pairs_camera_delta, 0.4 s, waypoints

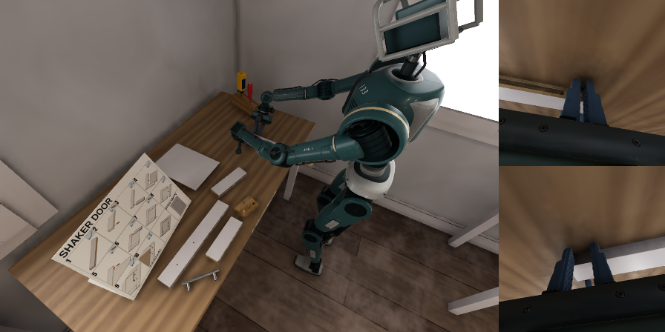R 48 -188 1358, -22 87 44, 87 38 -31, 24. L -4 -119 1297, 23 24 94, -87 -39 31, 6. Base. Camera 1719, 2 -66 -75

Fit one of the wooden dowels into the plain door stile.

R: position x=-4 y=+5 z=-4 | L: position x=+8 y=-11 z=+10 grip=-6
